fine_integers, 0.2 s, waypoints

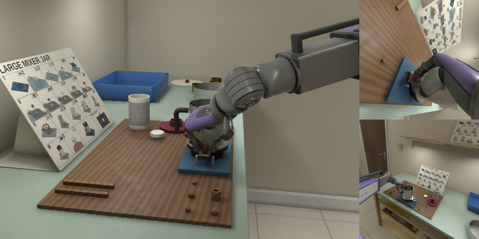R 671 93 77, -20 -47 -86, 92 -39 0, 22, tips 15 29 122, 24 65 123, 6 65 123, -8 29 69, -17 30 59. Base. Camera 707 933 406, 3 -95 -30, -100 -4 2
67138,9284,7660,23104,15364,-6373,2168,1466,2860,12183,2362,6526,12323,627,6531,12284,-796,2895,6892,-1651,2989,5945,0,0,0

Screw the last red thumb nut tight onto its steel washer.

67056,9223,7657,22327,16197,-6236,2118,1463,2914,12133,2366,6687,12321,624,6690,12287,-799,2960,7094,-1615,3079,6129,-1,-5,-2
